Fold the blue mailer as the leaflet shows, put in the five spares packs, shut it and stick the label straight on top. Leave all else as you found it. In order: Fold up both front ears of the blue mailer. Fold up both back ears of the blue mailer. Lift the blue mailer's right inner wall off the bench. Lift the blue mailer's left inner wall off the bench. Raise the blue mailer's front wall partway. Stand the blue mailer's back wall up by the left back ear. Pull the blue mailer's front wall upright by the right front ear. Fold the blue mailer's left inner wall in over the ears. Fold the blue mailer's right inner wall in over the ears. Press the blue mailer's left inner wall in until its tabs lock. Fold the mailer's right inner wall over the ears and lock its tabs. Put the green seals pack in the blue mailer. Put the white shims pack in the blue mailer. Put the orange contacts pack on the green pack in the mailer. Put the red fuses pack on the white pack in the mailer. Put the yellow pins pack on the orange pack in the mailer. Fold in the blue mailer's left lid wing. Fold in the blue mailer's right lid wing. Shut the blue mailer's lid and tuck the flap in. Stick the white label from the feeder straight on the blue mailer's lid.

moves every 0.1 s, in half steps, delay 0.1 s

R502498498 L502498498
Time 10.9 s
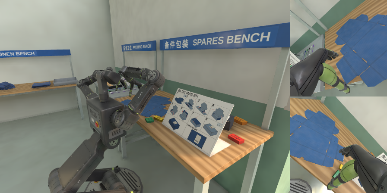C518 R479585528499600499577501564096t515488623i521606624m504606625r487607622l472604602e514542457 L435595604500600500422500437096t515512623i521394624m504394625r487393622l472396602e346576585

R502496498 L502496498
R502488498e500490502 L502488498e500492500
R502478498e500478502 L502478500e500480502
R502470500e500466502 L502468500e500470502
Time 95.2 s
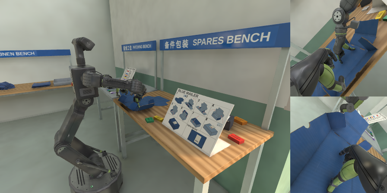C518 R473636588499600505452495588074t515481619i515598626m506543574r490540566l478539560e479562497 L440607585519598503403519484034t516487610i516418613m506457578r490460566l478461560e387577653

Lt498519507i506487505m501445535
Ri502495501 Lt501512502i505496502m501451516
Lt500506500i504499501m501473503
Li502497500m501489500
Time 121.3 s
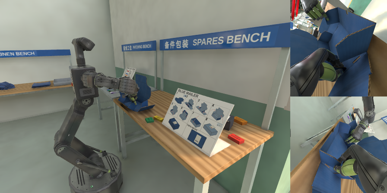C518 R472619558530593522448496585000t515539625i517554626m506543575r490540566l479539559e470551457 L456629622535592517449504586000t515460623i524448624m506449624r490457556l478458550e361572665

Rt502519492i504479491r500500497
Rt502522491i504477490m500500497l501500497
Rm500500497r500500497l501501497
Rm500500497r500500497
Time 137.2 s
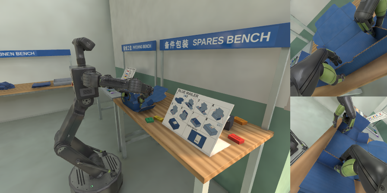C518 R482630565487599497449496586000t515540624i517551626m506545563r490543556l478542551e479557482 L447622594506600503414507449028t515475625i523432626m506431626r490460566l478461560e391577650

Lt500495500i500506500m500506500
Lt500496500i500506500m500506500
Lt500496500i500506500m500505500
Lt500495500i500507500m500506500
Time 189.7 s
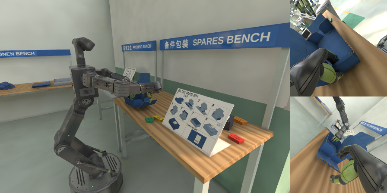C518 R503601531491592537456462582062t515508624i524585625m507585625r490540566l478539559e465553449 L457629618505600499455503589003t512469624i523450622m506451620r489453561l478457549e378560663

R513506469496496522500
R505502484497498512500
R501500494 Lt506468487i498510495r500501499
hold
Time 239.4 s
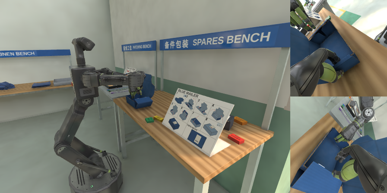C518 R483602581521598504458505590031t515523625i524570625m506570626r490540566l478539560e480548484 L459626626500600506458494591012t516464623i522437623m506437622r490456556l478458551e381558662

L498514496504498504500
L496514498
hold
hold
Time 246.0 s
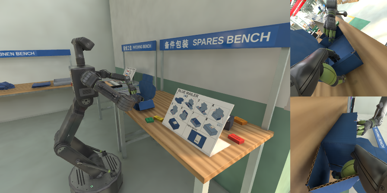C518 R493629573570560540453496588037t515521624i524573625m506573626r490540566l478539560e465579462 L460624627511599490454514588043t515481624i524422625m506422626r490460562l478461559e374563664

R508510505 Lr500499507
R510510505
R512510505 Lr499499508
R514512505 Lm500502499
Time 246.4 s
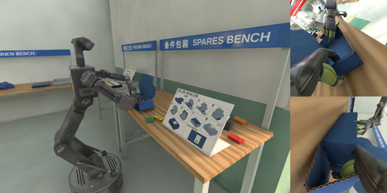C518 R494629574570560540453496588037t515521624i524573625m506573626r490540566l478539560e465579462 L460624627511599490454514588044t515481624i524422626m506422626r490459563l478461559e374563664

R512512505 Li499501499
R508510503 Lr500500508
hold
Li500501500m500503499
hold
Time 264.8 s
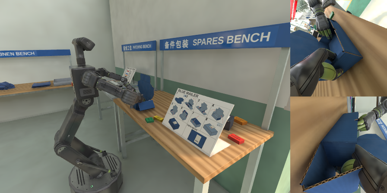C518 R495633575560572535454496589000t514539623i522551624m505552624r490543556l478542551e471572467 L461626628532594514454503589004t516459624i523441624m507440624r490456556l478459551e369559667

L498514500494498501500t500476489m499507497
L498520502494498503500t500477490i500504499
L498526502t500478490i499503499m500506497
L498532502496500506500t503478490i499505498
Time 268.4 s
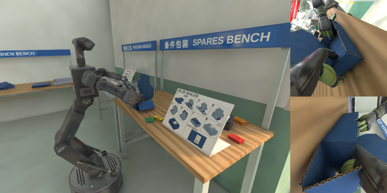C518 R495633575560572535454496589000t514539623i522551624m505552624r490543556l478542551e471571467 L461624628530595510453505588044t515483624i524424625m506424625r490460562l478461556e369559667

Lr500500502l501500502
hold
Lr500500502l500501501
Lr500499501l500500501
hold
L498494498500500502500
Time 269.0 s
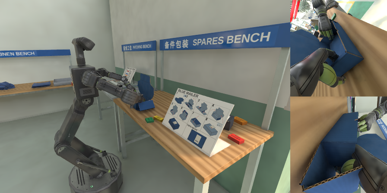C518 R495633575560572535454496589000t514539623i522551624m505552624r490543556l478542551e471571467 L461625628529595510453505588044t515483624i524424625m506424625r490460566l478461560e369559667

L498470496495500510500
L499446492490502519500
L503432486486500527500
L510432475484498529500e543470488
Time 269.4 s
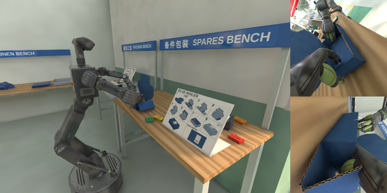C518 R495633575560572534454496589000t514539623i522551624m505552624r490543556l478542551e471571467 L461615626517598503453505588044t515483624i524424625m506424625r490460566l479461560e373555666

L528454458484494525500e558476479
L541482443488490519500e567484472
L539506441495492512500e559502471
L528518452e540510477
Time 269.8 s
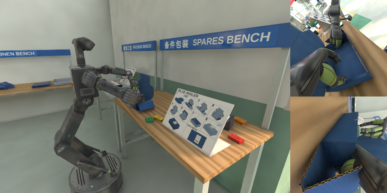C518 R495633575560572535454496589000t514539623i522551624m505551624r490543556l478542551e471572467 L466610617503600496448506585044t515483624i524424625m506424625r490460566l479461560e382551662

L513514471
hold
hold
hold
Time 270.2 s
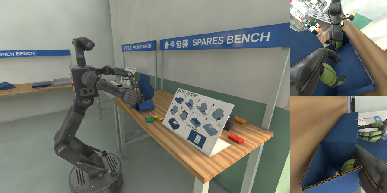C518 R495633575560572535454496589000t514539623i522551624m505552624r490543556l478542551e471572467 L469612612503600496447505585044t515483624i524424625m506424625r490460566l479461560e387552659

hold
hold
L500538498
L502576496
L501584494
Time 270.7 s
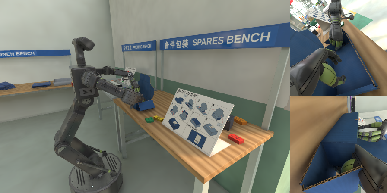C518 R495633575560572535454496589000t514539623i522551624m505552624r490543556l478542551e471572467 L469618612503600496447505585044t515483624i524424625m506424625r490460566l479461560e388557658

L500566496e507534489
L500548498e507522491
L498534500500500500500
L498528500
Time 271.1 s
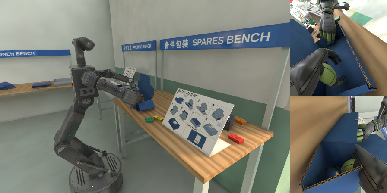C518 R495633575560572535454496589000t514539623i522551624m505552624r490543556l478542551e471572467 L470631611503600495447505585044t515483624i524424625m506424625r490460566l479461560e389563656

L498524498
L496524500
L496522500t499498501
L496522500
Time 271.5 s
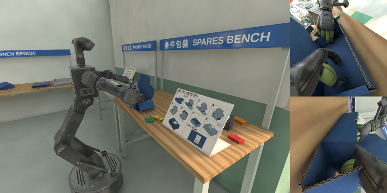C518 R495633575560572534454496589000t514539623i522551624m505552624r490543556l478542551e471572468 L470633611503600496447505585045t516484624i524424625m506424625r490460566l479461560e390564656

hold
Rt504521491i499492497m500490495
R499508494t501508498i500497499m500496499 Lt498498501
R499504494t500499500i500501500m500501500 Lt498497501
R497502494t500497500i500503500m500503500 Lt497497501
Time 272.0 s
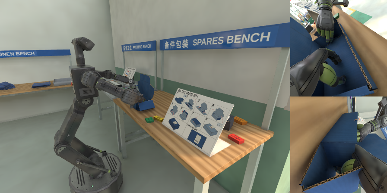C518 R495633575560572534454496589000t514538624i523551624m506552624r490543556l478542551e471572467 L470633611502600497447504585045t516484625i524424625m506424625r490460566l479461560e390563655

R497498494t500496500i500505500m499505500
R495488494t501483500i500518501m499518500r500498503l501498504
R492476495t501475500i500517501m500522501l500499503
R490460495t501480500i500518501m501518501r500498507l501498506 Lt496496499
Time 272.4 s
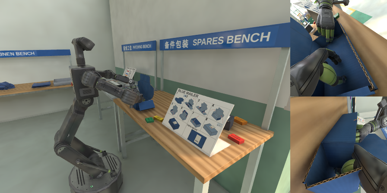C518 R494631573560572534454497589021t514527624i523563625m505564625r490542558l478540553e471571466 L470633611502600497447504585045t516484625i524424625m506424625r490460566l479461560e390563655

R488448495500500500500t500492500i501511500r500500504l500500503
R490438495497498508500m501503500r500500503l500500503
R492434497494498518500r500500502l500500502e518424500 Lt496495499
R498432498492498525500r500500502e519416510 Lt496495500
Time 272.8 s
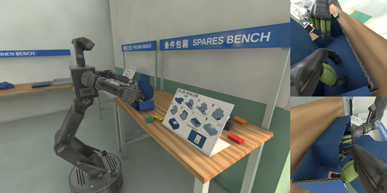C518 R492620572557575534453496588048t515514624i524577625m506577625r490541563l478540557e473560464 L470633611502600497447503585045t516484624i524424625m506424625r490460566l479461560e390563655

R502432500491498531500t500502500r500500502e513432509
R507432493493496536500r500500502l501500501e504464502 Lt495495500
R509436483493494538500e498490496
R519450463499492538500r500499501e492500481 Lt495495500
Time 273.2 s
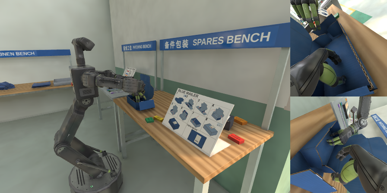C518 R493606571538587530454490588047t515516624i524578625m506578625r490541565l479539559e474551464 L470633611502600497447503585044t516483624i524424625m506424625r490460566l479461560e390563655

R527468444505490539500
R534480431507490539500
R536488429509490539500
R536496431509490539500
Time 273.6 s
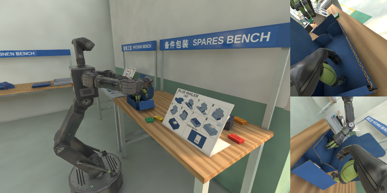C518 R498600559510593534453474584046t515516624i524578625m506578625r490540566l479540559e471554458 L470633611502600497447503585044t515483624i524424625m506424625r490460566l479461560e390564656

R536502431507492539500 Lt495494500
R531508440505492535500
R526510452504494528500
R517508469502496518500
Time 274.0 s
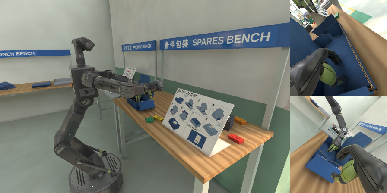C518 R504600545484590540457457580046t515516624i524578625m506578625r490540566l479540559e471559460 L470633611502600497447503585045t515483625i524424625m506424625r490460566l479461560e390563656

Lt495493499
R498502500
hold
hold
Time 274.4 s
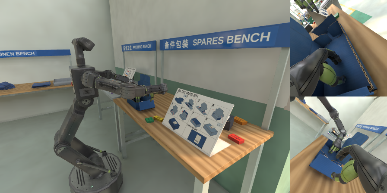C518 R505601542479589541458454579046t515516624i524578625m506578625r490540566l479540559e471559460 L470633611502600497447503585044t515483624i524424625m506424625r490460566l479461560e390563656

Lt495493499
R502500502
hold
R502500504
hold
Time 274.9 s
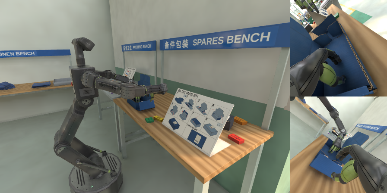C518 R505601542479589540459454579046t515516624i524578625m506578625r490540566l479540559e471559461 L470633611502600497447503585044t515483624i524424625m506424625r490460566l479461560e390563656

hold
R473500536490500495500 Lt494493499
R446500572479500490500
R434502589475500488500e514480523
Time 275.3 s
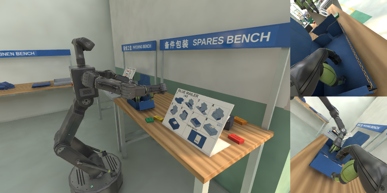C518 R501602547480591536458459581046t515516624i524578625m506578625r490540566l479540559e472558462 L470633611502600497447503585044t515483624i524424625m506424625r490460566l479461560e390564656

R436506587475500486500e519478536
R437522581473500486500e520482544
R442542569473500486500e522486552
R462554543483500489500e515496539 Lt494493500
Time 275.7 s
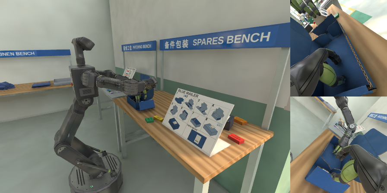C518 R490604562489598519454478586046t515516624i524578625m506578625r490540566l479540559e475555468 L470633612502600497447503585044t515482624i524424625m506424625r490460566l479461560e390563655

R486558519493502493500e506512523
R495556510496502498500
R495550514496500500500
R490532525
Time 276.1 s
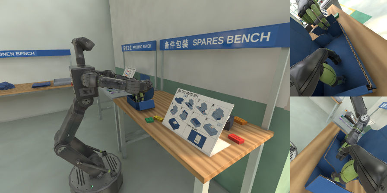C518 R484618568494599509454489588046t515516624i524578625m506578625r490540566l479540559e477558476 L470633611502600497447503585044t515483624i524424625m506424625r490460566l479461560e390563656

R485514533
R483502537
R483500535
R490500521
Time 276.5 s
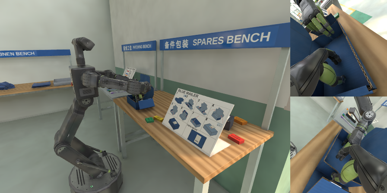C518 R481621575494599509454490588046t515516624i524578625m506578625r490540566l479540559e479559482 L470633611502600497447503585043t515482624i524424625m506424625r490460566l479461560e390563656

hold
hold
hold
hold
R505456492t500492500i500508500m500508500 Lt495493499
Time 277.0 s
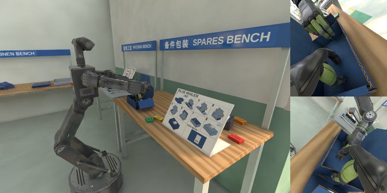C518 R480621577495599509454490588046t515516624i524578625m506578625r490540566l479540559e479559482 L470633611502600497447503585043t515482625i524424625m506424625r490460566l479461560e390563656

R509416485502500500500e502458480
R520406472506500503500e497460466
R530422456508500505500e492474457
R546452436515500509500e485498444
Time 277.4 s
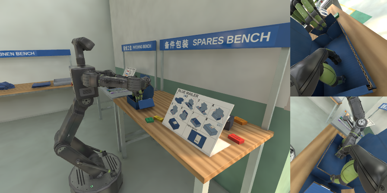C518 R483605573494599512454487588061t515509624i524585625m506585625r490540566l479540559e478552475 L470633612502600497447503585043t515482624i524424625m506424625r490460566l479461560e390563656

R559482421523498512500 Lt495495500
R563508415527498514500
R563520417529500516500
R557536425527500516500
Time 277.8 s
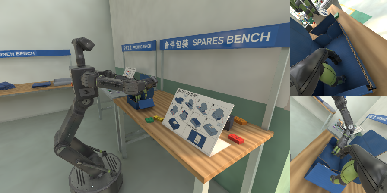C518 R495602557485595528455468584062t515508624i524585625m506585625r490540566l479540559e473558464 L470633611502600497447503585044t515483625i524424625m506424625r490460566l479461560e390564656

R548552436523500512500
R529572460517500509500e489556509
R513582483511500507500e492560521 Lt496493499
R502556496e495538516
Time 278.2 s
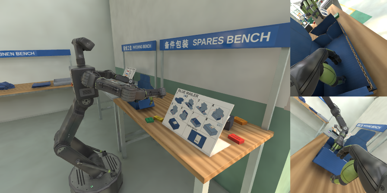C518 R503614545477587543460451577062t515508624i524585625m506585625r490540566l479540559e471569465 L470633611502600497447503585044t515483625i524424625m506424625r490460566l479461560e390563656

hold
R500500502
hold
R500500504
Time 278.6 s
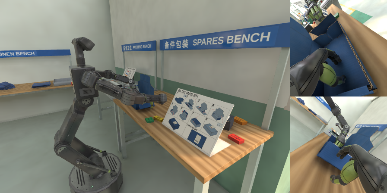C518 R503619545476587544460450577062t515508624i524585625m506585625r490540566l479540559e470571465 L470633612502600497447503585044t515483624i524424625m506424625r490460566l479461560e390563656

R493506515
R484508527
R479498534
R479484536 Lt496493500
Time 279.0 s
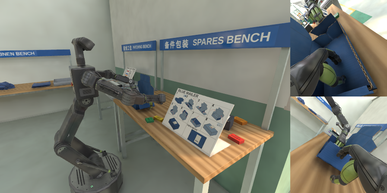C518 R501620548476587544460450577062t515508624i524585625m506585625r490540566l479540559e470572466 L470633611502600497447503585044t515483624i524424625m506424625r490460566l479461560e390563655

R481478538
R479480538
R476484544
R474488550
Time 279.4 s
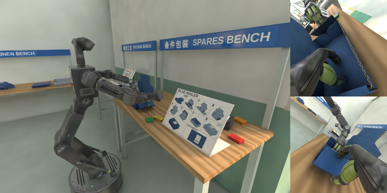C518 R496616558476587544460450577062t515508624i524585625m506585625r490540566l479540559e471572468 L470633611502600497447503585044t515483625i524424625m506424625r490460566l479461560e390563655

R473496554498500500500e508498521
R471502554496500498500e510496523
R472510552494500496500e510500525
R472518550490500495500 Lt497494500
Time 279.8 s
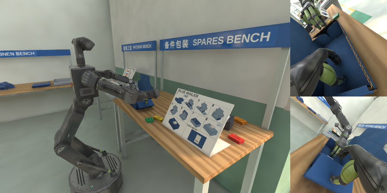C518 R491616568478588542459452578064t515507624i524585625m506585625r490540566l479540559e472571471 L470633611502600497447503585044t516483625i524424625m506424625r490460566l479461560e390563655

R474528544486500495500t500505501
R477534540486498495500t500510501 Lt497492499
R479534532488498495500t500515501 Lt498491499
R484530525492498497500t500521501 Lt498490499
